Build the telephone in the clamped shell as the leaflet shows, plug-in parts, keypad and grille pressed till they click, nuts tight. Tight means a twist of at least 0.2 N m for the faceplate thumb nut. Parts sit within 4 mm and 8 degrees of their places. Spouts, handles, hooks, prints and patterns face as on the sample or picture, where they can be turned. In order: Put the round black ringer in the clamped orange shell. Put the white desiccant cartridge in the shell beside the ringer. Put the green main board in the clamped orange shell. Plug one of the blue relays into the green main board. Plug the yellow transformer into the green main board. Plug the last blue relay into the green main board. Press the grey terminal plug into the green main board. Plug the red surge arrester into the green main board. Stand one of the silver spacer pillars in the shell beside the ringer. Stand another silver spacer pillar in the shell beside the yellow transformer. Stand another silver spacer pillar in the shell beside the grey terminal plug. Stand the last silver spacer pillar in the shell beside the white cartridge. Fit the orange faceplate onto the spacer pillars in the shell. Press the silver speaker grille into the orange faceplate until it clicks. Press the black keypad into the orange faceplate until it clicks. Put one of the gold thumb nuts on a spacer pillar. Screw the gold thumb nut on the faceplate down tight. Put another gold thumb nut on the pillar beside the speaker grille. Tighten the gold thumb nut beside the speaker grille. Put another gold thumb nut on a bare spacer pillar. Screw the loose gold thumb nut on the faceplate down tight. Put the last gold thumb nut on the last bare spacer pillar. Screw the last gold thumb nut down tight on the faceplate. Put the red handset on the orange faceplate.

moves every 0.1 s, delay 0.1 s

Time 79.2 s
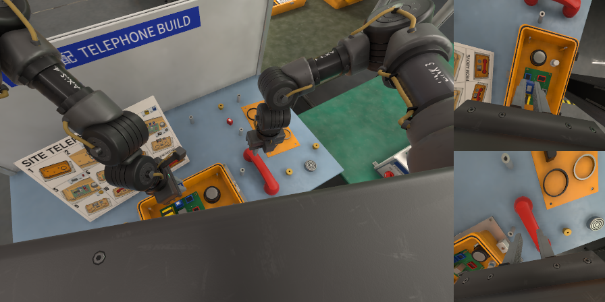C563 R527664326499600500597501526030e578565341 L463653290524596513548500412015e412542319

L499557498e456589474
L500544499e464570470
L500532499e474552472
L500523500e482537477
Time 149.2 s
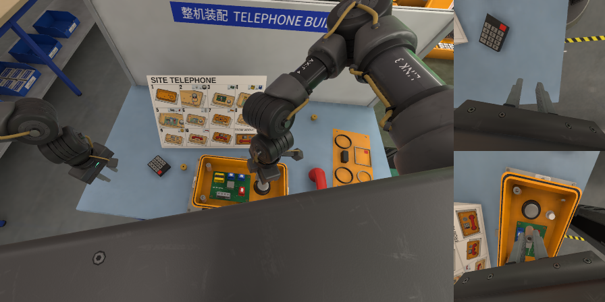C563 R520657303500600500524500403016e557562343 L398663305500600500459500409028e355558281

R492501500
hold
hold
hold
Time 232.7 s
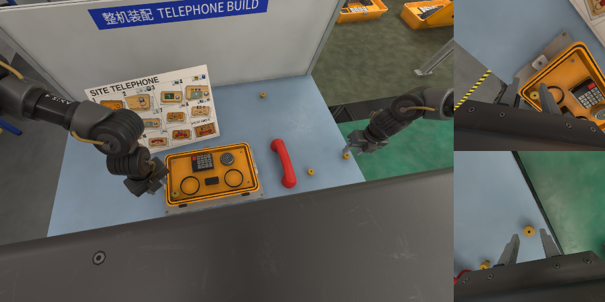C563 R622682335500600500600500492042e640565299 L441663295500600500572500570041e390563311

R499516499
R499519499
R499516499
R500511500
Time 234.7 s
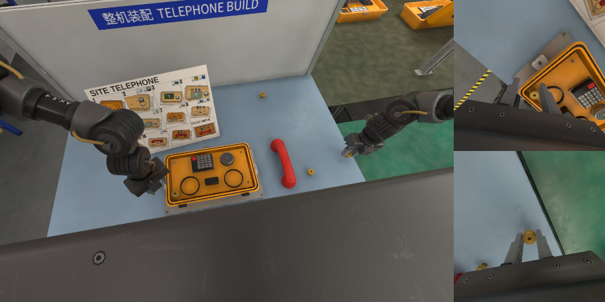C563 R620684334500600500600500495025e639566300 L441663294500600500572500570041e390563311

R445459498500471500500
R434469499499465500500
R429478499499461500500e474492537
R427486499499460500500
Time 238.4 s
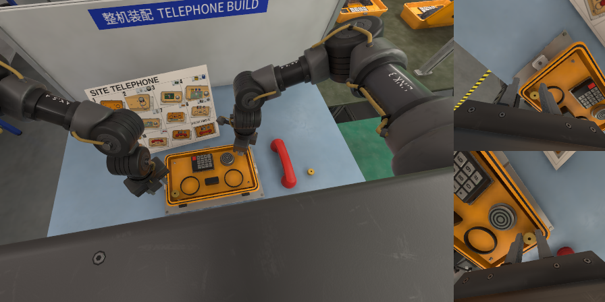C563 R511672333500600500534500594025e563572341 L441663295500600500572500570041e390563311

R500502500500568500500
R500502499499568500500
R500502499499567500500e505512496
R501502499499567500500e501503499
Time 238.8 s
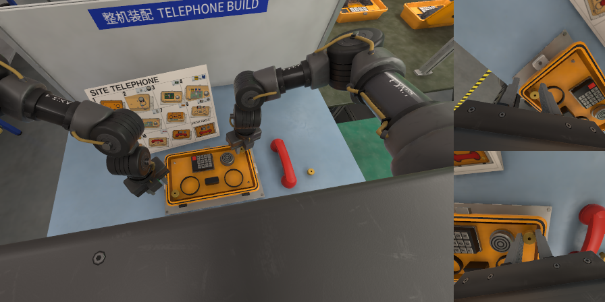C563 R511672333500600500594500533025e566577340 L441663294500600500572500570041e390563311

R501502499499568500500
R501502499499568500500e501503499
R501502499499567500500e501503499
R500502498499567500500e499500500
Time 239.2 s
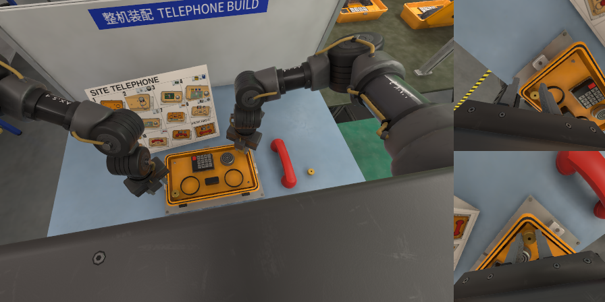C563 R511672333500600500585500448025e567578339 L441663295500600500572500570041e390563311

R500502498499568500500e500500500
R500502498499568500500
R500502498499567500500e500501500
R500502498499568500500e500501500
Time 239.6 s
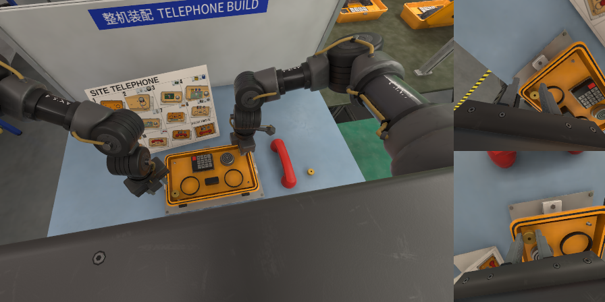C563 R511672333500600500513500401025e566578339 L441663294500600500572500570041e390563311

R500502498499567500500e499500500
R500502498499568500500e501500500
R499502498499565501500
R499502498500553501500
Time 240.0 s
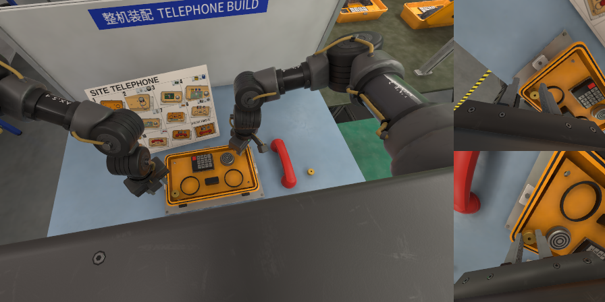C563 R511672333500600500425500434025e566578339 L441663294500600500572500570041e390563311

R499501498500538501500
R499501498499520501500
hold
hold
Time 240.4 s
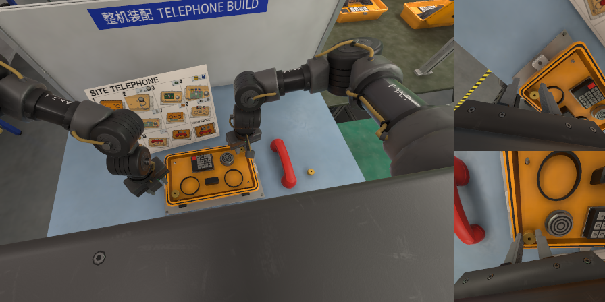C563 R511672332500600500407500463025e567580338 L441663294500600500572500570041e390563311

hold
R500500500500500500500
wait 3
R500501499499488500510
R500501499499474501509
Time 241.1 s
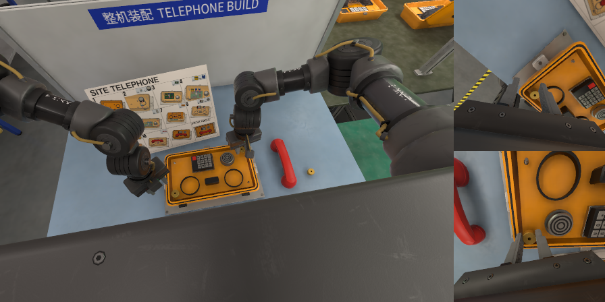C563 R511672333500600500407500462025e567580339 L441663294500600500572500570041e390563311

R500501499500456501500
R501501499500443500500e497491503
R500500501500435500500
R500500501500434500500e494484505
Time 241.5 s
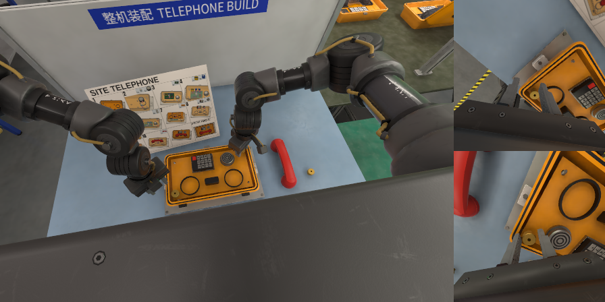C563 R511673332500600500455500411034e566577340 L441663294500600500572500570041e390563311

R500500501500433500500
R500499501500433500500
R500499500500434500500
R500499500500434501500e492486503
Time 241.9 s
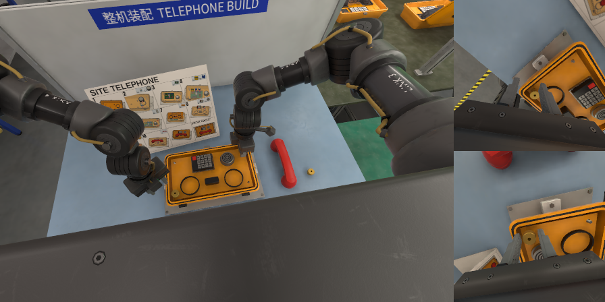C563 R511672333500600500540499408034e563572341 L441663294500600500572500570041e390563311

R500500500500433501500
R499500500500433501500
R499500500501434500500e490484503
R499499500501433500500
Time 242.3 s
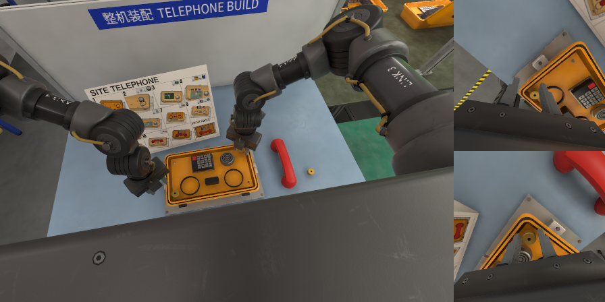C563 R511673333500600500596500473034e560566342 L441663294500600500572500570041e390563311

R500499500500433500500e493492501
R500499500500433500500
R501500500500434500500e502500500
R501500500500434501500
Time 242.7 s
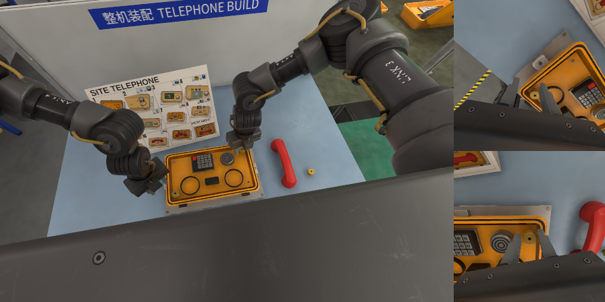C563 R511672333500600500581500558034e558564343 L441663294500600500572500570041e390563311

R500500500500434500500e503502500
R500499500500433500500
R500500499500434500500e503502500
R500499500500433501500
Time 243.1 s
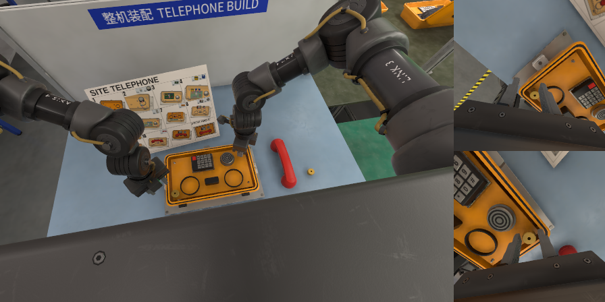C563 R511672333500600500506500600034e558563343 L441663294500600500572500570041e390563311

R500500500500433501500e504502500
R500500500501434500500e500500500
R500500500501434500500
R500499500500435500500
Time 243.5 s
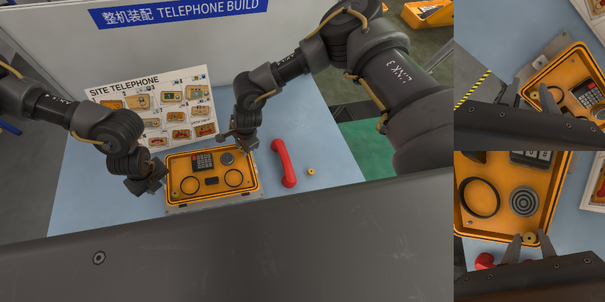C563 R511672333500600500427500568034e557563343 L441663294500600500572500570041e390563311

R500499500500446500500
R500500500500460500500
R500500499500477500500
R500500500
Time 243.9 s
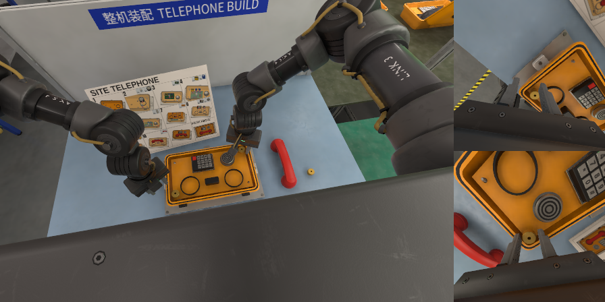C563 R511672333500600500401500517034e555560343 L441663294500600500572500570041e390563311

hold
hold
hold
R500500500500514500487
R500500500500530500500
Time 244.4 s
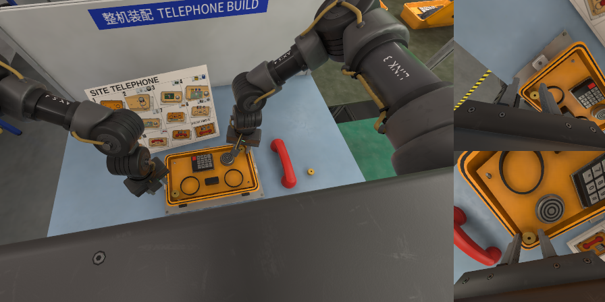C563 R511672333500600500401500515034e555560343 L441663294500600500572500570041e390563311

R501500500500548500500
R500500500500559500500
R500500500500565500500e510512499
R500500500500566500494
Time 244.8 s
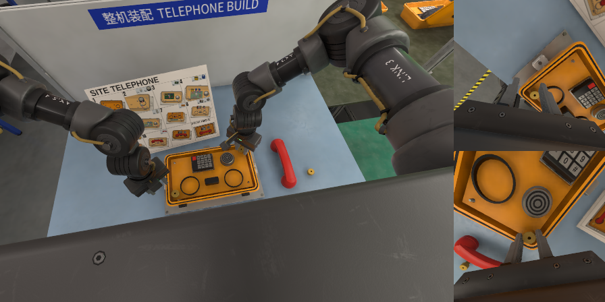C563 R511672333500600500431500572026e559565342 L441663294500600500572500570041e390563311

R500500500500567500500
R499500500500567500500
R499500500500567500500
R499500500500567500500
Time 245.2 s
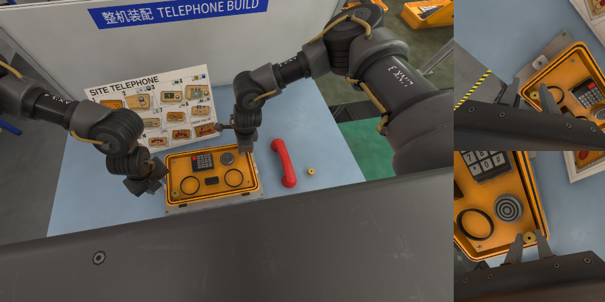C563 R511672333500600500513500599026e562570341 L441663294500600500572500570041e390563311

R499500500500566500500e507512497
R499500500500566500500
R499500500500566500500
R500500500500567500500
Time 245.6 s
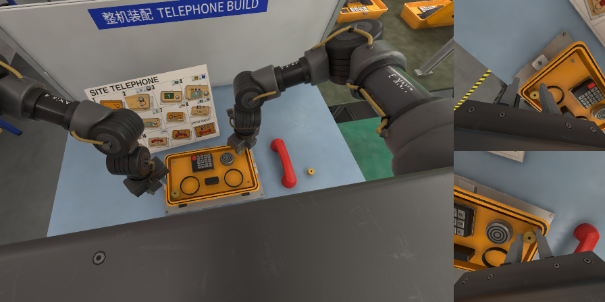C563 R511672333500600500585500553026e565575340 L441663295500600500572500570041e390563311

R500500500500567500500e506510497
R500500500500567500500e502502499
R500500500500567500500e501500500
R500500500500567500500e502503499
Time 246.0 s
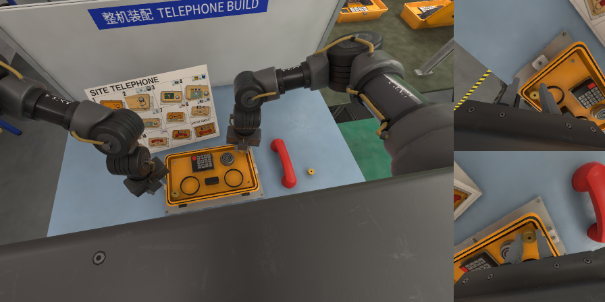C563 R511672333500600500598500479026e566578339 L441663294500600500572500570041e390563311

R500500500500567500500e501500500
R500500500500566500500
R500500500500567500500e499497501
R500500500500567500500e501498501
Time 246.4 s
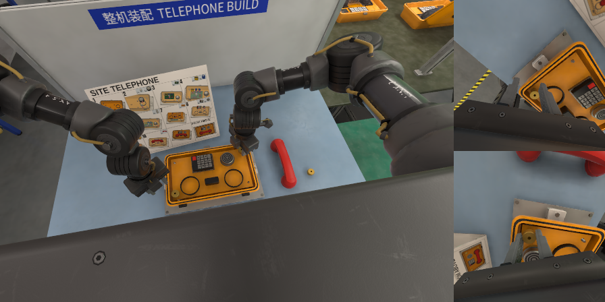C563 R511672333500600500545500411026e566578339 L441663294500600500572500570041e390563311

R500500500500567500500e500498501
R500500500500567500500e501500500
R500500500500567500500
R500500500500565500500
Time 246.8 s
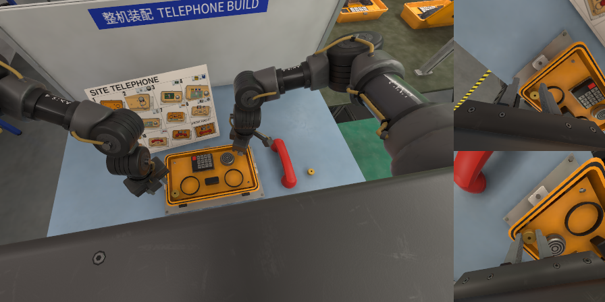C563 R511672333500600500459500409026e566578339 L441663294500600500572500570041e390563311

R500500500500556500500e504509497
R500500500500545500500
R500500500500527500500
hold
